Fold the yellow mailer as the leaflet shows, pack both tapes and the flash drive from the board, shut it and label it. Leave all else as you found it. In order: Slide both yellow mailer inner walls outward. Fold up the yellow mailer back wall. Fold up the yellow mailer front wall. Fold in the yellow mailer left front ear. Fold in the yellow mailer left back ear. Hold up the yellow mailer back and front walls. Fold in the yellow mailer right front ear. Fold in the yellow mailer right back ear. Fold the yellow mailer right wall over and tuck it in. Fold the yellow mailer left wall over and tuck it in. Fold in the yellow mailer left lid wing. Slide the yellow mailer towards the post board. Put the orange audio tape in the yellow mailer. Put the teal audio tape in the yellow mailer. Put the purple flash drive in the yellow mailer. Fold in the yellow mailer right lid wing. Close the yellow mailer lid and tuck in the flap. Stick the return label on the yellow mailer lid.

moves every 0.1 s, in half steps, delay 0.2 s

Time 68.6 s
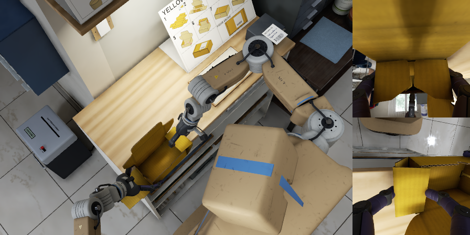C565 R477821372469594486433468433045t500470646i500531643e544737407 L448830343556562555430499571102t500561647i500442649e416774251

Lt500494500i500505500
Lt500494500i500506500
Lt500494500i500507500
hold
Lt500494501
hold
R502498500500500500500
hold
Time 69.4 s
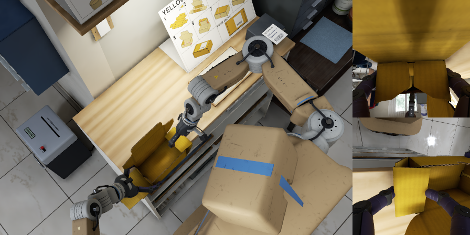C565 R477821372469594485433467433045t500470646i500531643e544737407 L447830343556562555430499571100t500560647i500442648e416774251

hold
hold
R502498498500500500500
hold
hold
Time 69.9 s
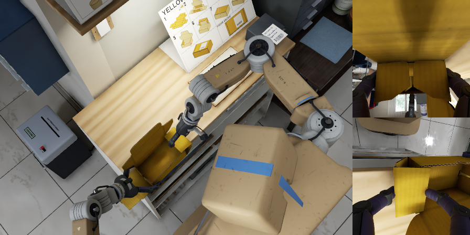C565 R477820372467593483435464433044t500471646i500531644e546738408 L447830343556562556430499571100t500559647i500442648e415774251

Lt500493500i500509500
Rt500519494i500474493
Rt500507498i500490498
Rt500499500i500501500
Rt500497500i500503500
Rt500498500i500503500
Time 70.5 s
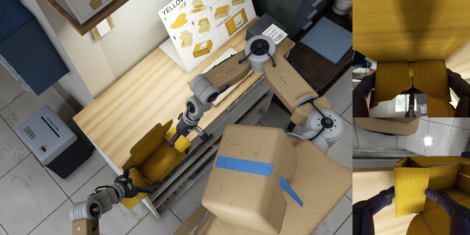C565 R477820372467593483435464433045t500469646i500531644e546738408 L447830343556562555430499571100t500559646i500442647e415774251

hold
hold
Ri500501501
Ri500501501
hold
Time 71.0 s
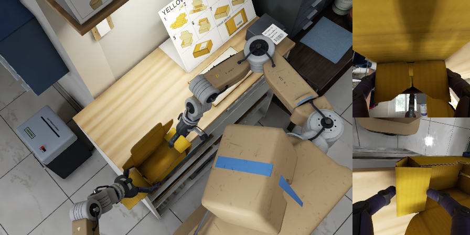C565 R477820372467593483434465433050t500467646i500534644e545738408 L447830343556562555430499571100t500559646i500442647e415774251

Ri500501500
R502498500498500502500i500498502
R502502500485498513500t500503499i500496501
R502504502472496526500t500508498i500491500
R500504500470496530500t500512497i500485497
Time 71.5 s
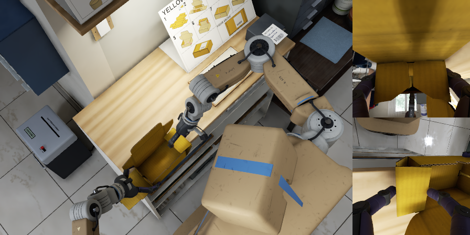C565 R477820371465591480436461434049t500468646i500534646e548740409 L447830343556562556430499571100t500559646i500442647e415774251

R496500496476498526500t500512498i500485497
R489500489t500513497i500482495
R489500487498500504500
R491502489t500511497i500482495 L504498500
Rt500511498i500483496
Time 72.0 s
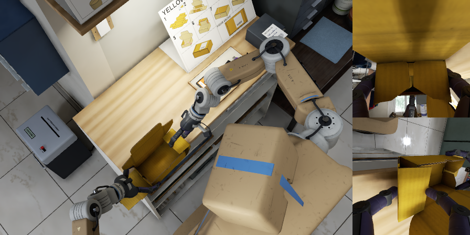C565 R475821370452580466445441441044t500471645i500532646e558748413 L447830343556562555430499571100t500559646i500442647e415774250

R500498496t500510498i500484496
Rt500509499i500486497
Rt500507499i500489498 Lt500492501i500512501
R502492500491500509500t500503499i500496499 Lt500484501i500524501
R504486502481500517500t500499500i500501500 Lt500476501i500536499
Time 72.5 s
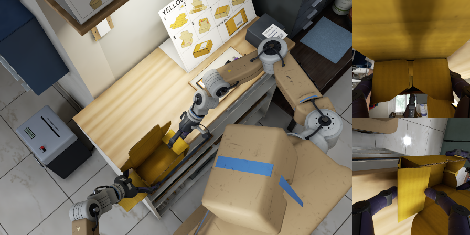C565 R475821370452581466445442440043t500471645i500531647e558748412 L447830343556562555430499571100t500559646i500442647e415774251

R506486506474498526500t500498500i500502500 Lt500476500
R509490507470498532500t500501500i500500499 Lt500474499i500538497
R504494504474498528500
R500494498481500519500t500502500i500495499
R491492489494500506500t500508499i500486498 Lt500474500
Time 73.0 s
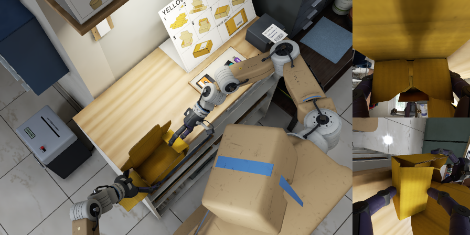C565 R475819371438561451460421454052t500467646i500536647e571756413 L447830343556562556430499571098t500558646i500443647e415774251

R487494483506500494500t500515497i500476495
R485492481517500483500t500524493i500466489e448470500
R485494481520502478500t500526493i500465489e438460499
R489494485517502485500t500525493i500467489
Rt500522495i500470490
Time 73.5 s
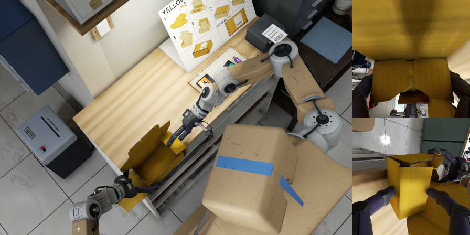C565 R473818369442568455454427449049t500467645i500533647e565753413 L446830342556562556430500571098t500558646i500443647e415774250

Rt500520495i500474491 Lt500475500i500537498
Rt500518496i500477493 L508498503500500500500
Rt500516497i500479494
Ri500480494
Rt500515497i500481494
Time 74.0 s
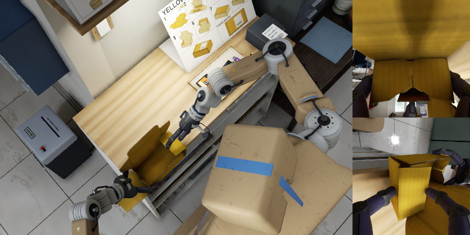C565 R472818368444572458451431447048t500467645i500532647e562751413 L446830342556562555430500571098t500558646i500443647e415774250

R493496490500500500500
R487498487504500496500t500518496i500478493
R485500485507500491500t500522495i500472491
R487502485511500489500t500524494i500470490
R493504488511500489500i500470489
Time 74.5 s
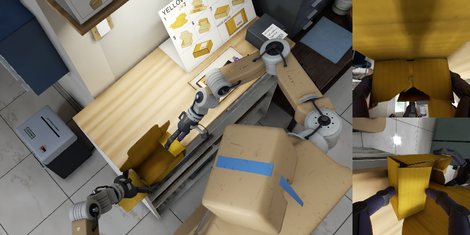C565 R471819367447575461449435444049t500466645i500532647e558749412 L446830342555562555429500571098t500558646i500443647e415774250

R495506492509502491500t500523494
R498504494504502496500i500472490
Rt500520495
hold
Rt500519496i500473491
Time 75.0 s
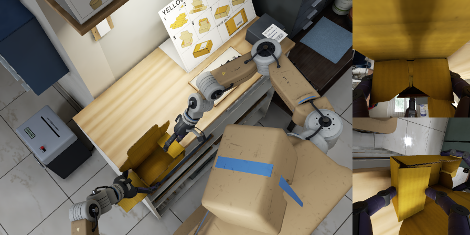C565 R471820367453582467444443439047t500468644i500531647e552746411 L446830342555562555429500571098t500558646i500443647e415774250

Rt500517497i500476492 Lt500480500i500530499
R498500496500502500500t500515497i500478493 L508498501t500492501i500511501
R500500496502502498500t500514498i500480494 Lt500501500i500499500
R500500496504502496500t500513498i500482494 Lt500503500i500497500
R500500496504500496500i500481494 Lt500503500i500496500
R500498498504500498500t500511498i500485495 L504496500
R500500498504502498500t500513497i500484495
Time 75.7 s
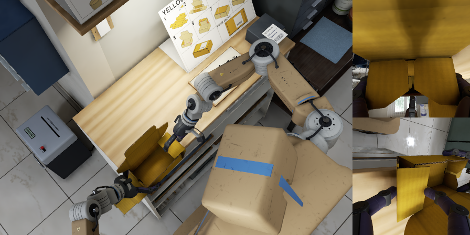C565 R471820366456584469443447438044t500469645i500529646e550745410 L447830342556562555430500571105t500562645i500440647e415774250

R500502496506502494500t500515497i500482495
R500504498507500491500i500481494 L504498500i500500501
Li500501501
Rt500512497i500482494
R502500498502502500500t500511498i500483495 Lt500499501
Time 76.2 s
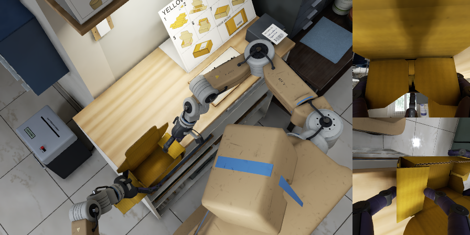C565 R470821366460587473440452436042t500471645i500529646e546744408 L446830342556562556430500571109t500563645i500438647e415774250

Rt500510498i500484495 Lt500495501
Ri500485496 Lt500491502i500507501
R502498500t500508499i500488497 Li500508501
R502492498492502507500t500503499i500495499 Lt500494501
R502486498485502515500t500499500i500501500
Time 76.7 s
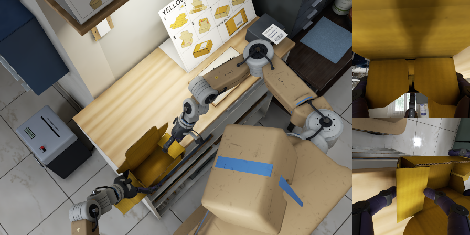C565 R470821366460588474440453436042t500470645i500529646e546744408 L446830342556561556430500571102t500560646i500441648e415774250

R500484498481502519500t500498500i500503500 Li500503501
R498486498483500519500t500501500i500501500 Lt500498500i500501500
R496490494489500513500 Lt500499500i500499500
R493492490494500506500t500502500i500497499 Li500498500
R493498490t500509499i500486497 Lt500500501i500498500
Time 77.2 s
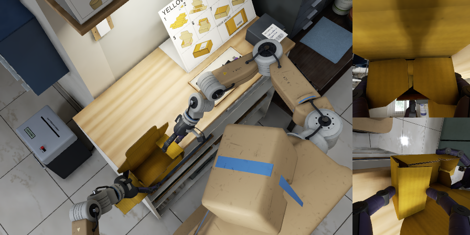C565 R470819365449578463446438443052t500465646i500534647e555749411 L447830342556562556429500571102t500560646i500441648e415774250

R498504494504500498500t500517496i500475493 Li500498500
R500508498509500491500t500526493i500464488
R500508496513502485500i500464487 Lt500499500
R498510494517502483500 Lt500498500i500503500
R498512494519502481500e444472474 Lt500496500i500505501
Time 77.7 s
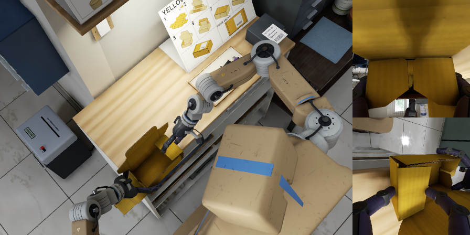C565 R469820365453582468443444440045t500467645i500529647e550747409 L446830342556562556429500571107t500562646i500438647e415774250

R498508494513502487500t500520495i500472488 Lt500495501i500507501
Rt500517497i500474490 Lt500496501i500504501
Rt500514497i500477491 Lt500498501i500501501
Rt500513497i500479492 Li500499500
Rt500511498i500483494 Lt500499500i500498500
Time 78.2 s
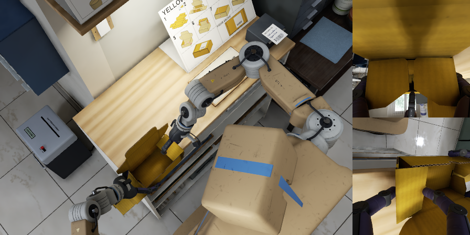C565 R469822365461589476438456435040t500470644i500527647e542743406 L446830342556561556430500571103t500561646i500440648e415774250

R500498496494500506500t500509499i500485495
R500494496489500511500i500486495 Lt500499500i500499500
R498492494t500510499i500485495
R493494492t500514497i500482493 Li500501500
R491494489t500518496i500477492 Lt500498501i500503501
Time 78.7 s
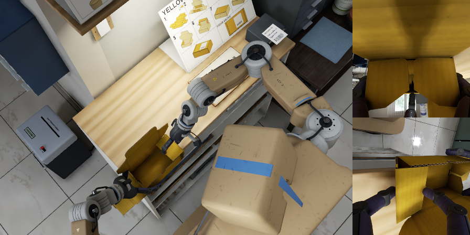C565 R469821364458587473440451437043t500468645i500528647e545744407 L446830342556561556429500571107t500561646i500437647e415774250

R491496489t500520495i500475491 Lt500497501i500505501
Rt500521495i500474490
R495496492498502502500i500473489 Lt500496501i500505501
hold
R496498494498500502500 Lt500497501i500503501
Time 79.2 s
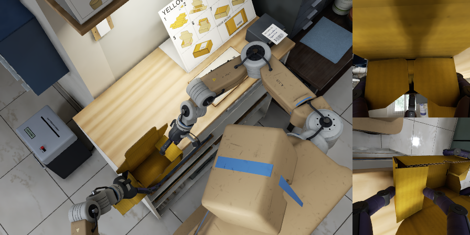C565 R468820363459587473439452437044t500467645i500528647e543744406 L446830342556561556429500571105t500561646i500439647e415774250

Li500501501
R498496494 Lt500498500i500500501
Lt500499500i500499500
Li500501500
R498496494496500504500t500517496i500479492 Lt500497501i500504501
R500494496489500511500t500506499i500492498
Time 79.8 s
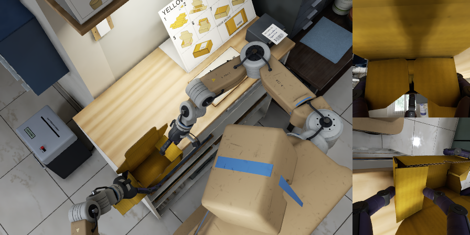C565 R468820363459587473439452437044t500467645i500528647e543743406 L446830342556561556429500571107t500561645i500437647e415774250

R502488498480500522500t500499500i500501500 Lt500497501
R504486500476500526500i500501500 Lt500498501
R504488502476500526500t500502500
R502490500483500517500t500501500 Lt500497501
R502494500493500509500t500506500i500491498
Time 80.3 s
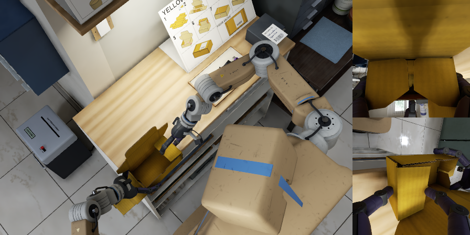C565 R468818363447576462448435445055t500461646i500532647e554750411 L446830342556561556429500571105t500561646i500439648e415774250

Rt500511499i500484496
Ri500485496
Rt500513499i500484496 Lt500498500
R500500498502500498500i500483496 Lt500499500i500501500
R500502498504498496500t500515498i500482495 Lt500501500i500499500
R498504494509498491500t500515498i500480495 Lt500503500i500497500
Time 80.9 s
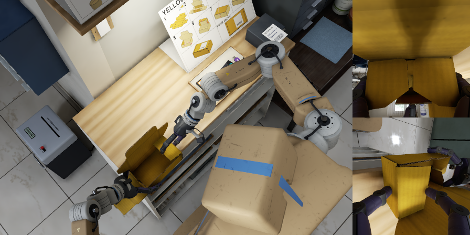C565 R468818364445573460450432446055t500460646i500532647e556751411 L446830342556562556429500571105t500561646i500439648e415774250

R495506492515500485500t500516498i500479494
R495508492519502481500t500516498i500478494
R497510492519502481500i500478493
R498516494520502478500t500516497i500477492e437468469 Lt500499501
R500520496520502478500e435472463
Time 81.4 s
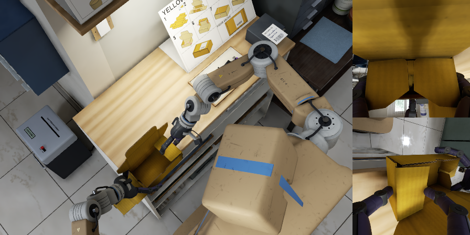C565 R467819363455583469442446439049t500463645i500529647e546745407 L446830342556562556429500571112t500565645i500435647e415774250

R500516498515500485500t500515497i500476491e456488471 Li500501501
Re479500486
Rt500515497i500478491 Lt500498501
R502500498500502502500t500514498i500479492 Lt500497501
Rt500512499i500481493 Li500503501
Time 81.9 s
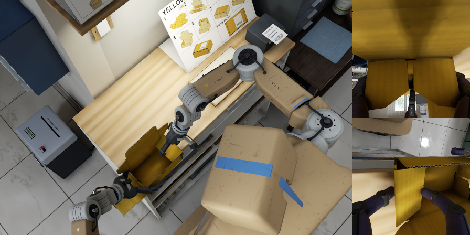C565 R467823363466592480436462433040t500467644i500524646e537741402 L446830342556561556430500571114t500565646i500434647e415774250

Rt500511499i500483494 Li500504501
Rt500513498i500481493 Lt500497501
R500504498506500494500t500519495i500473488 Lt500497501i500504501
R500512496513502487500t500520495i500472487 Li500504501
R500518496519502481500t500523494i500468486 Lt500497501
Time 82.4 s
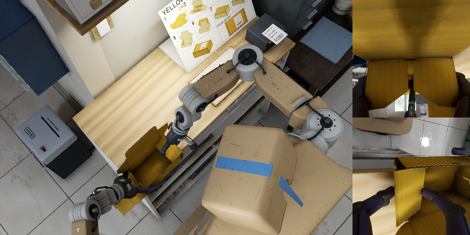C565 R468823363466592481436462433040t500467645i500524646e535741401 L446830342556562556429500571113t500565646i500435647e415774250

R502524498520502478500 Lt500497501
R504524500515502485500
R508524501509502491500t500521495i500471490 Lt500497501i500503501
Rt500517497i500478494 Lt500497501
Rt500513498i500484497
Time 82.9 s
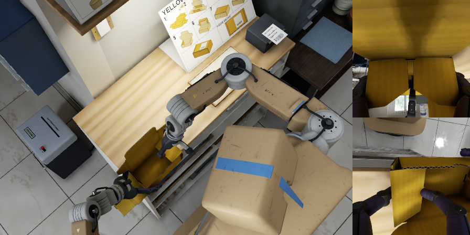C565 R467824363477597493431479430039t500467645i500523643e526738393 L446830342556561556429500571111t500564646i500437648e415774250

R508522503502502496500t500508500i500490500 Li500502501
R508512503494500504500t500505500i500493501
R508500503485498515500
R508490501478498522500i500493501
R504482500478498522500
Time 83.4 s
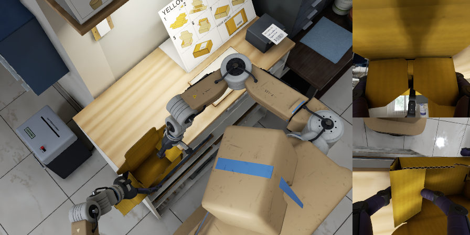C565 R467824363474596490432474431041t500466646i500524644e531739397 L446830342556561556429500571111t500563646i500436648e415774250

R500482494481498519500t500508499i500491498
R495486490489500513500
R493490488496500504500t500513498i500489497
R493492490502500498500t500515497i500488496 Lt500498500
Rt500517497i500487496
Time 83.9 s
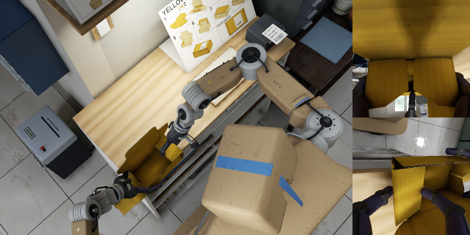C565 R467821363462589476438456436045t500462646i500523647e540743404 L446830342556561556430500571111t500563646i500436648e415774250

R497496492t500519497i500487495 Lt500499500
R500496494500500502500i500486495
Rt500520496i500484494 Lt500499501
Rt500521496i500483493 Li500503502
Ri500482493
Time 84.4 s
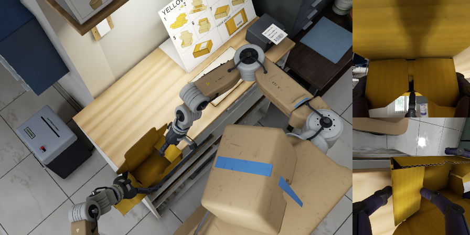C565 R467821362463590478437458435044t500462646i500523646e538742403 L446830342556561556430500571111t500563646i500436648e415774250

R502496498502500498500t500521496i500480492 Li500504502
R506494502506500494500t500519496i500483493
R506490502515500487500t500517497i500485494 Li500501500
R502486500521502480500i500484494 Lt500495501i500504501
R498486494517502483500t500516498i500482493 Lt500493501i500506501
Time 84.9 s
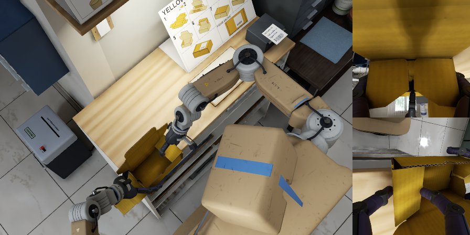C565 R467821363467592481435463433042t500464646i500523646e535739401 L446830342556561556430500571113t500564646i500434648e415774250

R493490492t500518497i500479492
R493494490t500521496i500477490 Lt500496501
R493494490t500521495 Lt500498501i500502501
R493494490500500502500t500521495 Lt500499500i500499500
Ri500480491 Lt500500501i500498500
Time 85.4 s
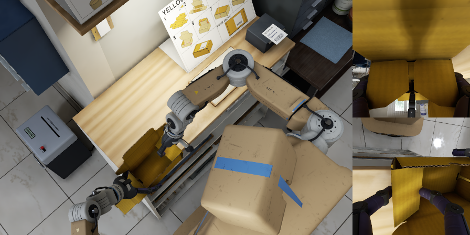C565 R467819362476597490432476431040t500464646i500520646e528736395 L446830342556561556430500571107t500561646i500437648e415774250

R495496492500500502500 Lt500501500i500499500
Re496494494 Li500499500
R498494494
Lt500499500
R498494494496500504500
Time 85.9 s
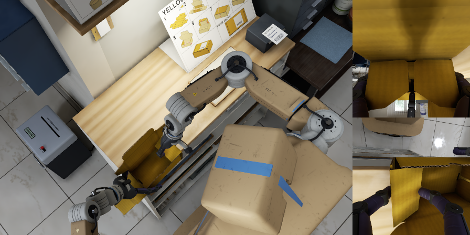C565 R466819362477597491432477431039t500464646i500520646e527735393 L446830342556561556429500571115t500564646i500432647e415774250

R500498498487500515500t500520496 Li500502501
R504500500476498526500 Lt500497501i500505502
R508496503467498535500 Lt500496501i500507502
R510490505461496541500t500522495i500478489 Lt500494502i500510503
R510486505457496545500t500524495i500476488
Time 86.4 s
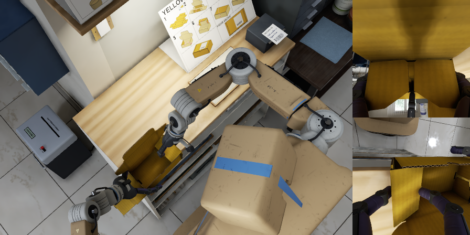C565 R467820362467593481435464433041t500463646i500521646e537741403 L446830342556561556430500571115t500564646i500432647e415774250

R510484505457496545500t500527494i500473486 Li500507502
R506486502470498532500t500530493i500471485 Lt500497501i500505501
Ri500470484 Li500504501
Lt500498501i500501501
Lt500499500i500500501
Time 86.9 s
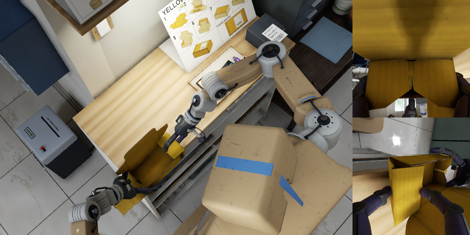C565 R469818365444571458451430448044t500461646i500521647e559753412 L446829342556561556429500571108t500562646i500436648e415773249

Lt500501500i500499500
R495492490t500528494i500472486
R500494494t500525496i500477489 Li500501500
R504496500t500522497i500480490 Lt500499500i500501500
R511500507t500520497i500482491
